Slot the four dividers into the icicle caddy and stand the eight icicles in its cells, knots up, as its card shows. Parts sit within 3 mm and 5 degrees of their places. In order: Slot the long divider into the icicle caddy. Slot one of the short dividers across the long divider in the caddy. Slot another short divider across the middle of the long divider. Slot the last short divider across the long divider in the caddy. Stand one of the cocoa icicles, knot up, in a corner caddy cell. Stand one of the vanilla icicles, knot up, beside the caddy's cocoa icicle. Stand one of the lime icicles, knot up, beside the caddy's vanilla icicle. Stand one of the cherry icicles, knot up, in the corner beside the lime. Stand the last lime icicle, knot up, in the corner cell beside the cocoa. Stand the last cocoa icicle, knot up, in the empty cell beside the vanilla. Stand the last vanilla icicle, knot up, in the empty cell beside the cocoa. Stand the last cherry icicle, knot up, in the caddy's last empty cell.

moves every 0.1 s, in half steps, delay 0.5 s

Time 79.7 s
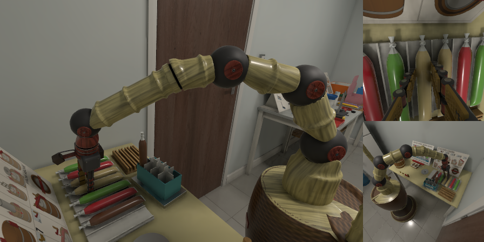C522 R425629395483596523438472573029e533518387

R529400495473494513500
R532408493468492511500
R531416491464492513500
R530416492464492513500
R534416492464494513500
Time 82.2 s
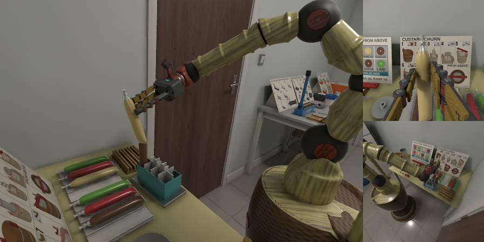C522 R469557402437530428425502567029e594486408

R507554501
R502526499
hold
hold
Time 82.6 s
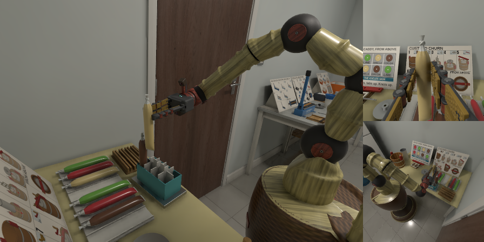C522 R480567412437507423423500563029e588495417

R504496498
Re503506496
hold
hold
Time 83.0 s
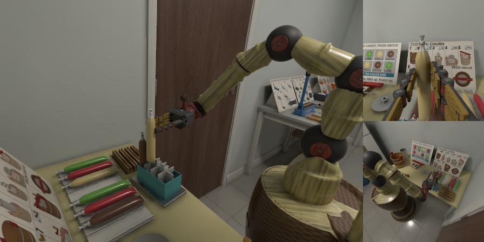C522 R481578413438503422422500562029e582501423

hold
hold
hold
R501498497
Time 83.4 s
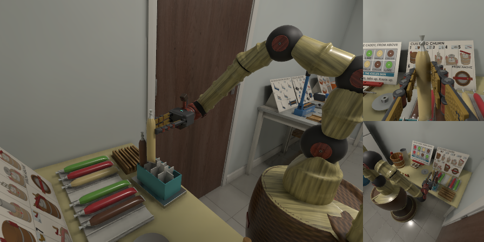C522 R481578413438503422422500562029e583501422

hold
hold
R502496499
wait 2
R504504498500502500500
R504510498500504500500
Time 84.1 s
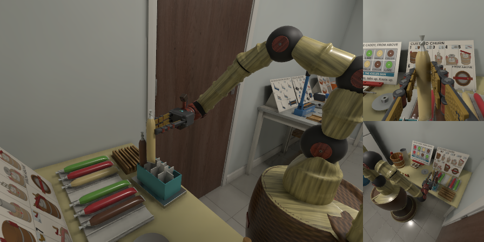C522 R481579413438503422422500562029e583502422

R505516497500508500500
R504518498501512502500
R505520496501524502500
R505520493501534502500
R507520492500540500500
R507522492500540500500e535494458
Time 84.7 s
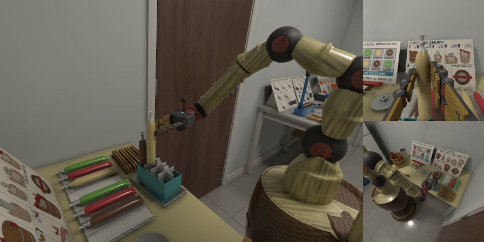C522 R481580412437503423423500564029e583502422

R505526493500538500500e530502461
R505532496500532500500
R504538498500520500500
R502542499
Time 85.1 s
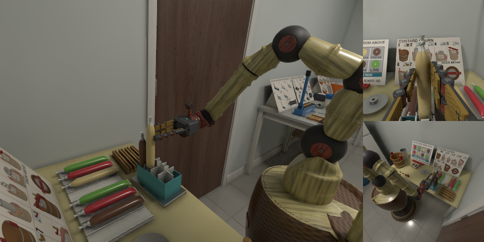C522 R482585412424503436436499576029e586501419

R501542502
R503536501
R503524501
R503514501
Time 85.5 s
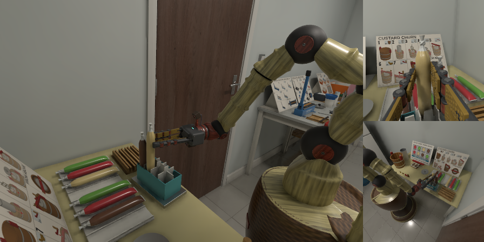C522 R483591410410503456456499590029e593501411

R503508501
R503506501
R502502499
hold
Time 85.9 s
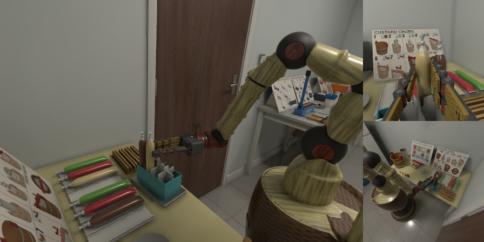C522 R482600410410503457457499590029e588506413

hold
R502498499500500500510
R502498499500500500505
hold
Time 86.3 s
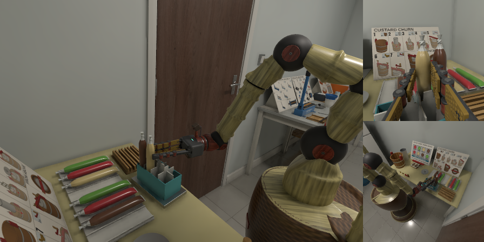C522 R483602411410503458457499591029e587508415

hold
hold
hold
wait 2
R518480509501498497500
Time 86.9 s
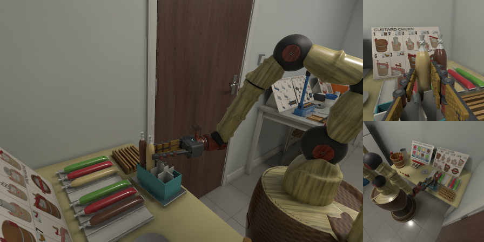C522 R483602410409503458458499591031e587508414

R529458515505496496503
R527424514510494488500
R512400506514492482500
R501384502516490479500
R496390500517488476500
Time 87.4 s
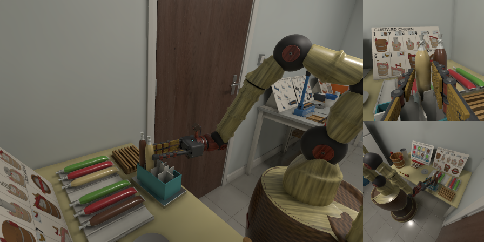C522 R483602410410503457457499590034e587508414

R484412494518488473500
R473440486521488470500
R461470479520490468500
R455488475520492468500
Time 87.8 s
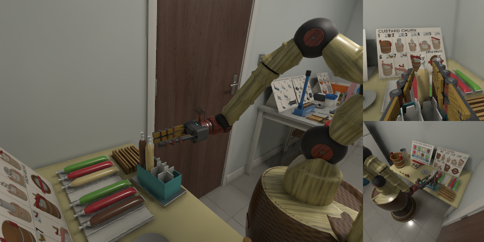C522 R487587413412514454454497589037e598496409

R453498472520492468500
R454498473520492468500
R456498474521492470500
R456500474519494471500
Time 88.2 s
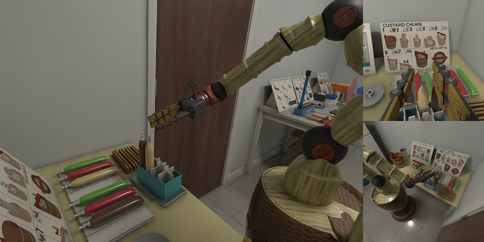C522 R482572411421537451446495584037e608484402

R456504473520494473500
R454512473522496472500
R451524473524498473500
R450538471527500474500
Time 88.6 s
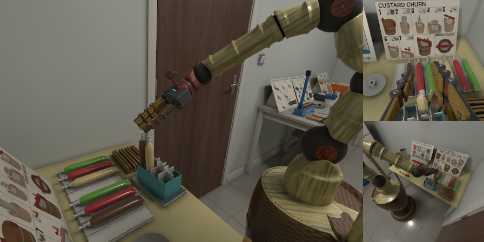C522 R472572405435561454440497580037e602478402

R451554468531502476500
R453566467532502480500
R453576467534504483500
R454582469535506485500
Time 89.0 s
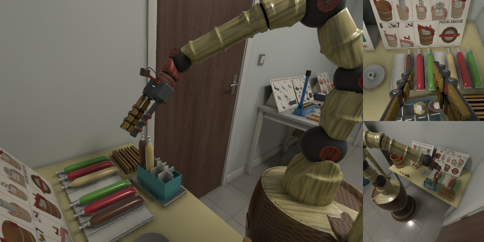C522 R463574400451579462437498577037e591476402

R454586469536506487500
R456588468536506487500
R457584470536506487500
R460576473532506489500
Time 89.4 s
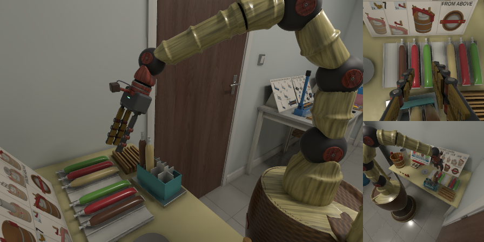C522 R452587393466592481436492577037e574479399

R470560479527504491500
R480542487519502493500
R491518495
R500504500503500501500
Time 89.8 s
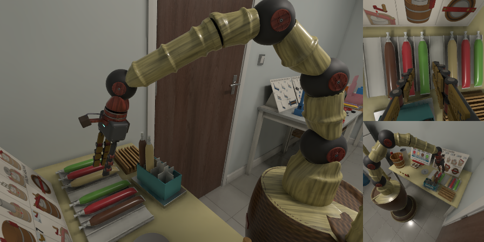C522 R442605386476597506438480576037e556489391

hold
hold
hold
hold
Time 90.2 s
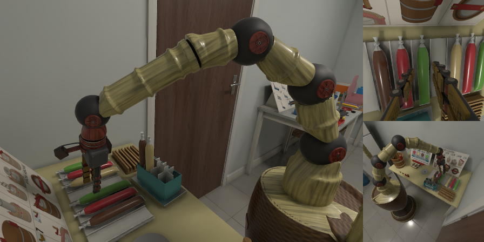C522 R436616382483596523438471573037e542502382

hold
R502496504
hold
hold
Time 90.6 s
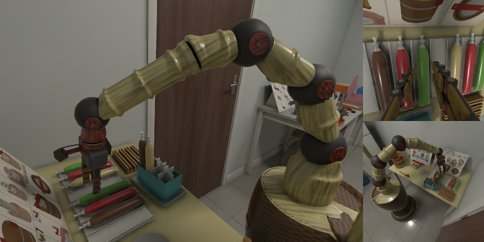C522 R436617382482596524438471573037e542503381

R504498503
hold
hold
R498512505
R495530509500502500500
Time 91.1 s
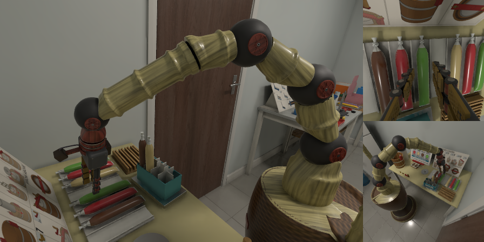C522 R436617382482596523438471573037e541503381

R495546513
R495546513
R496538511
R497526508498500501500
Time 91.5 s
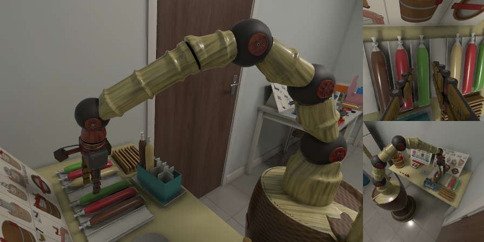C522 R436617382482596523438471573037e541503381

R498510505
hold
hold
R503496501500500500463
